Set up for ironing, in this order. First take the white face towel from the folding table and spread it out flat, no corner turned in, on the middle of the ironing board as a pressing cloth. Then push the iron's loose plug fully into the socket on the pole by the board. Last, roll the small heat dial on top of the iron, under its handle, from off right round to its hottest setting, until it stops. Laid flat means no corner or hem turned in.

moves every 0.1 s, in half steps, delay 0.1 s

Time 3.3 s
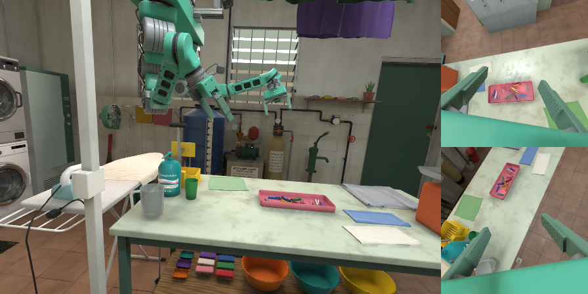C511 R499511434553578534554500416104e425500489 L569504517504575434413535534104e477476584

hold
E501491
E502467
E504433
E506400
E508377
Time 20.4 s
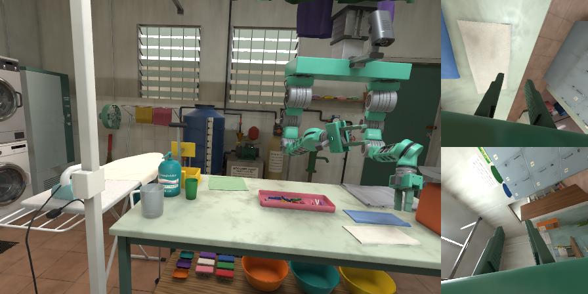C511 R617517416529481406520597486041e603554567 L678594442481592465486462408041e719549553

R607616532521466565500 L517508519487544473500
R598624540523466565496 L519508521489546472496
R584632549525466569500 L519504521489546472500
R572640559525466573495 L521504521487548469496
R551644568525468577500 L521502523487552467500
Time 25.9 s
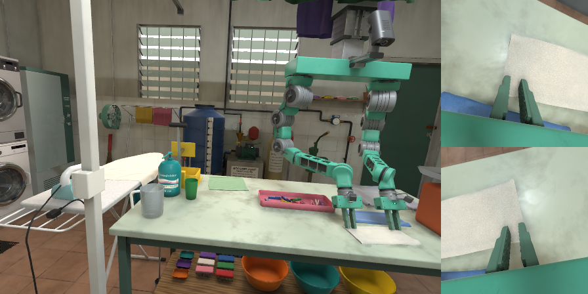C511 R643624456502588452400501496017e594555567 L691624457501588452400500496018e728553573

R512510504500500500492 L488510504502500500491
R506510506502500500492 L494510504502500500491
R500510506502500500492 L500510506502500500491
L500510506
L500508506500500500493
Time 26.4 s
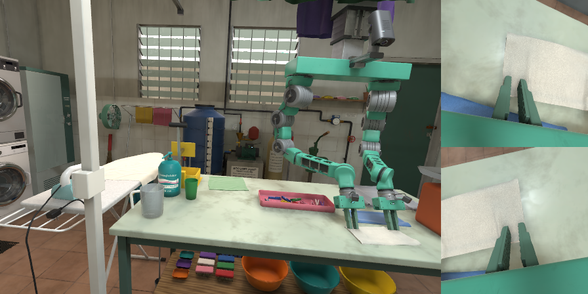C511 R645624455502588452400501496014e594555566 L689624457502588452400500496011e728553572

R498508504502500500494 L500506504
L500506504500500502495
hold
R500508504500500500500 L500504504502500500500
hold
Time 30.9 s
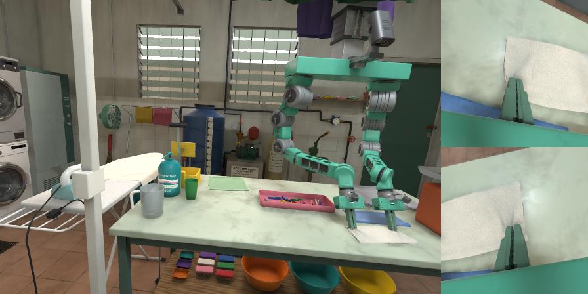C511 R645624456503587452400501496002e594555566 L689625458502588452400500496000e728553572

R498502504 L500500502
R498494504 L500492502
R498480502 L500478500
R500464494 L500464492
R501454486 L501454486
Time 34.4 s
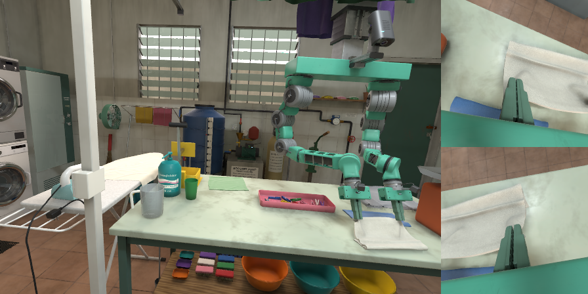C511 R645613452502588452400501496002e595554564 L689613454502588452400500496000e726552570

R497548530 L501548532
R499544526 L501544526
R499540524 L501540522
R499524514 L499524514
hold
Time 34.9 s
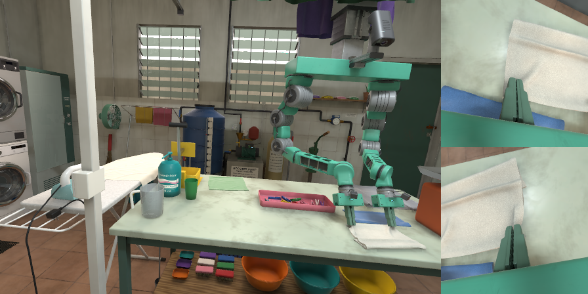C511 R644623459502588452400501496002e592554568 L689623460502588452400500496000e729552574

R500500500
R500500500
hold
L500502500
hold
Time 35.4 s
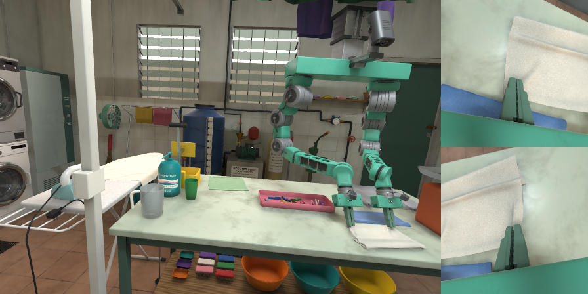C511 R644623459502588452400501496002e592554568 L689623460502588452400500496000e729552574

R500500498 L500500500
hold
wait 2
L500500500500500500525
hold
hold
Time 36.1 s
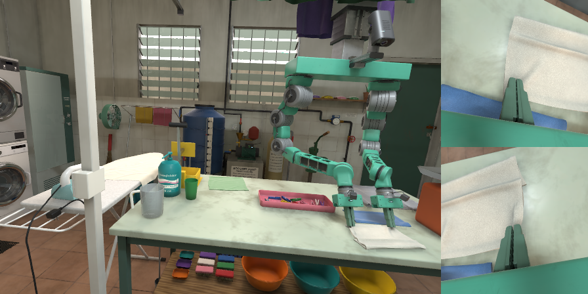C511 R644623458502588452400501496002e592554568 L689623460502588452400500496000e729552574

hold
hold
hold
hold
hold
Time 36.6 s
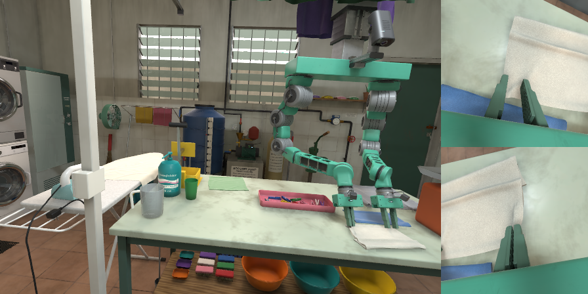C511 R644623458502588452400501496002e592554568 L689623460502588452400500496025e729552574

hold
L496502498
L494504498
L494510498
L496514498
L492514500
R500502500 L486514503500500500490
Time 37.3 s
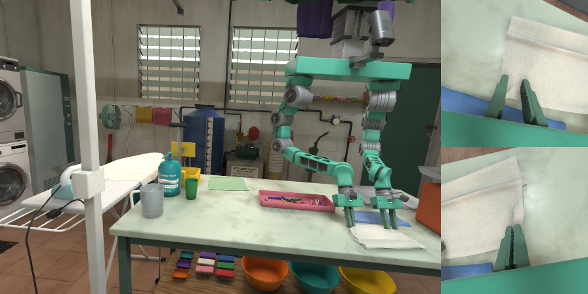C511 R645623458502588452400501496002e592554568 L688624459502588452400500496025e729553573

L486514503502500500490
L492514506502500500490
hold
hold
L500514506502500502490
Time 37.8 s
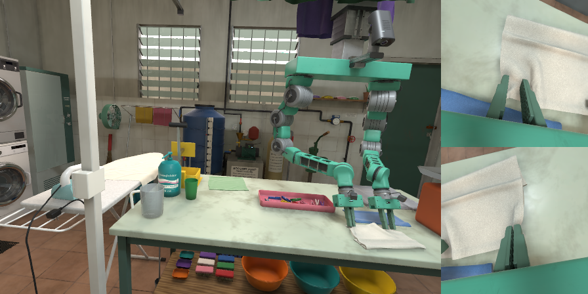C511 R645623458502588452400501496002e592554567 L686624459502587451400500496016e729553572

L502512506502500502492
L502510504502500500494
hold
L500508504502500500495
hold
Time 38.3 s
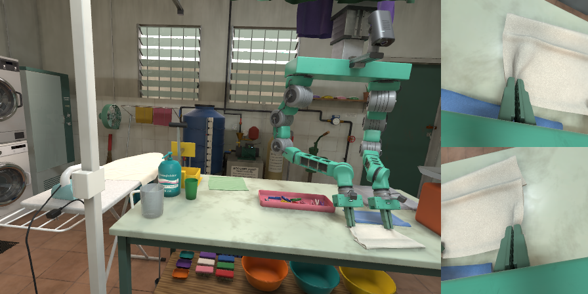C511 R644623458502588452400501496002e592554567 L686625459501588452400500496002e729553572

hold
hold
hold
hold
L504498504
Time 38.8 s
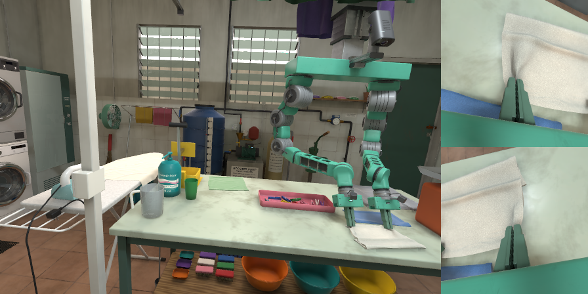C511 R644623458502588452400501496002e592554567 L686625459501588452400499496002e728553572

L504488504
L502476502
L500470498
L500476498
hold
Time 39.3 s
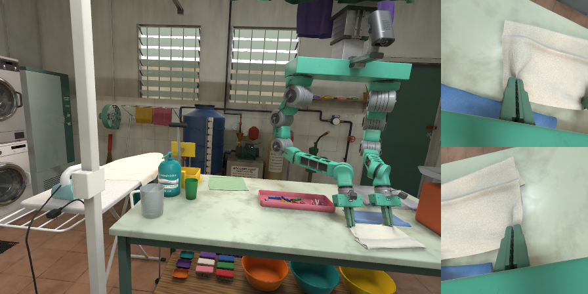C511 R644623458502588452400501496002e592554567 L686620459501588452400499496002e729552573

hold
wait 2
R500496500 L500496498
R500476492 L500480492
R501452482 L499458484
R501426470 L499436472
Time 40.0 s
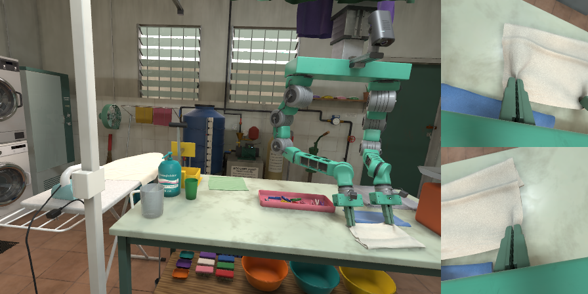C511 R645621458502588452400501496002e593554567 L686617459501588452400499496002e728552572

R501410466 L501422468
R501398466 L501410468
R501394470 L501406472
R501396480 L501404480
R500394488 L500400488
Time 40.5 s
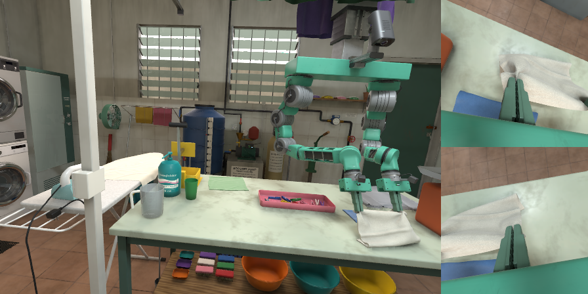C511 R645597450503588452400501496002e597552562 L686597452501588452400499496002e725550567

R500394496 L500396498
R500392504 L500394506
R499394516 L499396516
R499396528 L499398526498500500500
R498404540498500500500 L498404542
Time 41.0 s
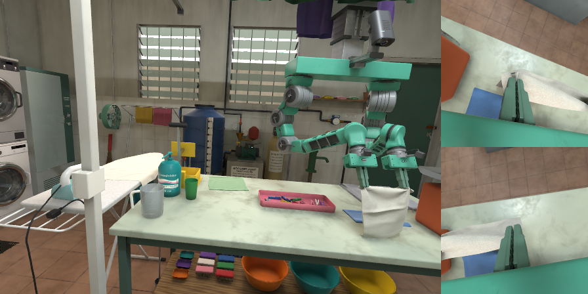C511 R645573450503588452400501496002e599550558 L686573452501588452400499496002e724548563

R498408552 L498408554496500498500
R497420564496500502500 L497418564496500498500
R497430566496500502500e477488523 L497430568494500500500
R498446558496500502500e477490519 L498446560496500500500e521494521
R498460544e483490513 L498462546e514504509
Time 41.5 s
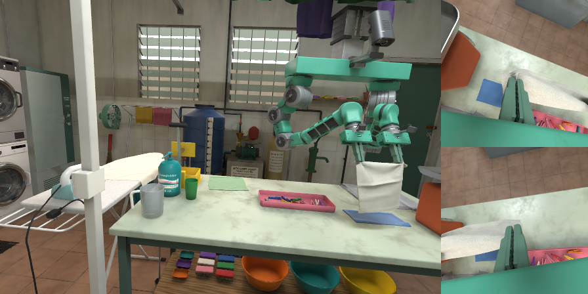C511 R644551463502586449400500496002e596545561 L686551465502586449400500497002e727543568

R499478524e490494506 L499478524e504506500
R500492508500500500500 L500492508500498500500e502502500
R500502500 Le500500500
hold
R500500500
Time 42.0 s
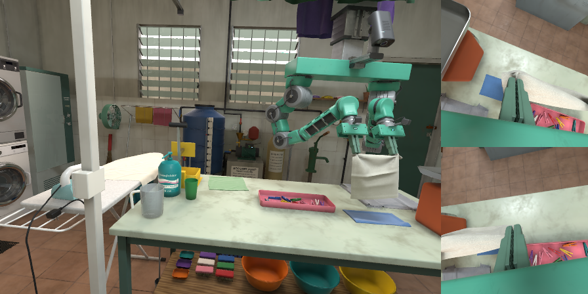C511 R644545469502585448400500496002e593544563 L686545471502585448400500496002e729544569

hold
hold
hold
R500500502
hold
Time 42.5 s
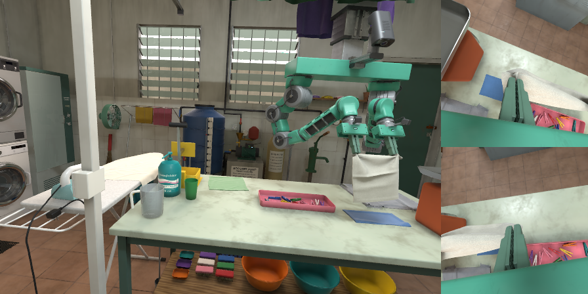C511 R644545469502585448400500496002e593544563 L686546471502585448400500496002e729544569

hold
hold
hold
B500499500
B499491500
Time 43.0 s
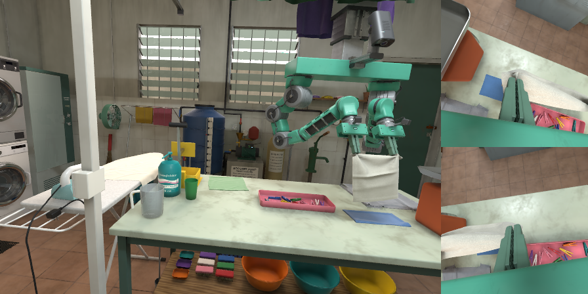C511 R644545470502585448400500496002e593544563 L686546471502585448400500496002e729544569

B498478499
B496463498
R494500500 B495452497
B494444496
B494439496
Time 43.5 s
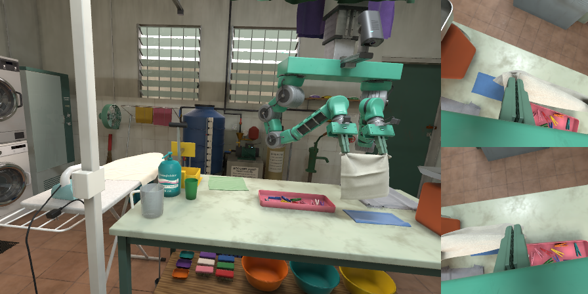C511 R627546471502585448400500497002e574544565 L669546472502585448400500496002e710544570

B494439497
B495443497
B495451497
B496464498
B498478499
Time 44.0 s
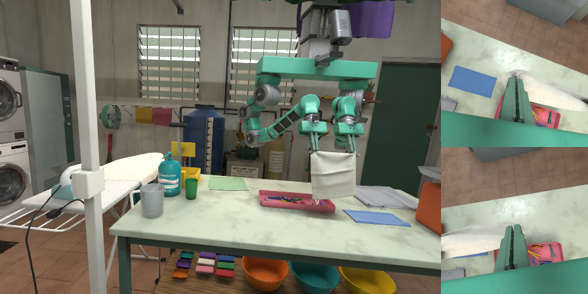C511 R598545473501585448400500498002e550544567 L640546474501585448400500498002e686544571

B499490499
B495490499
B489479497
B482464496
B478453494
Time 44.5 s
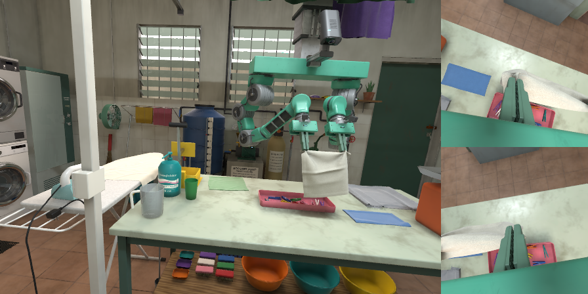C511 R587546476501586448400500499002e536544572 L629545477501585448400500498002e672544575

B475447494
B475448494
B477453495
L502500500 B482463496
B489476497
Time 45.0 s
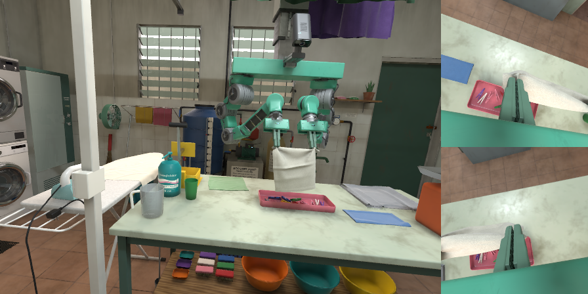C511 R561546488500586448400500500002e514544583 L602546488500585448400500500002e651544583

B495490498
B495497499
B489495500
B480489499
B472483498
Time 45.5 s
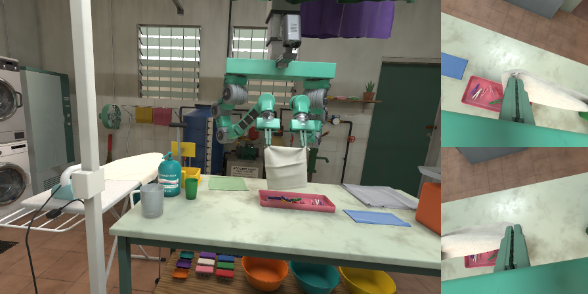C511 R553545493499585448400500501002e506544591 L595545493500585448400500501002e642544590

B464479498
B458475498
B452472497
B447468497
B443466497
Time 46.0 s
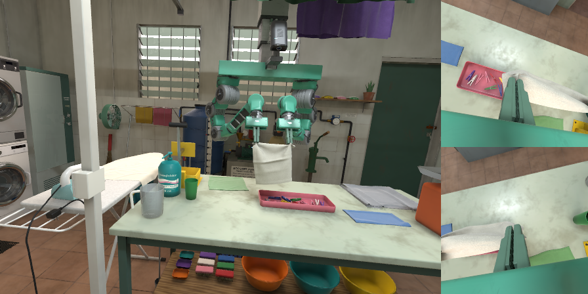C511 R540545515499585448400500502002e493544614 L581546514499585448400500502002e629544612

B440465497
B439464496
B438463496
B439464496
B439465497
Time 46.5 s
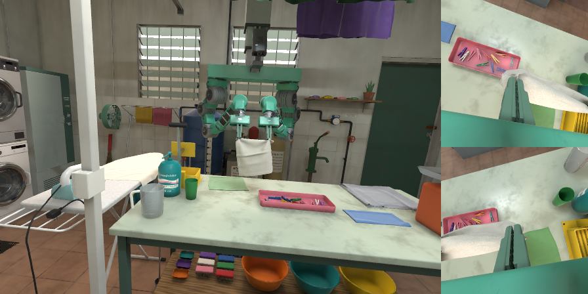C511 R523546544498586448400500503002e478544641 L564546543499585448400500503002e615544638

B443467497
B446468497
B451471497
R500500498 B457474497
B463478498
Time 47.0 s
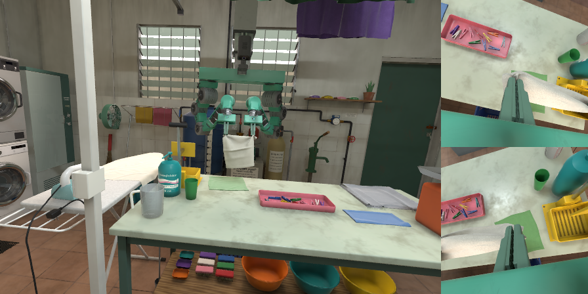C511 R504546577498585448400500504002e460544677 L545546576498585448400500504002e596544672

B471483499
B478487499
B486492499
B493496499
B495493499
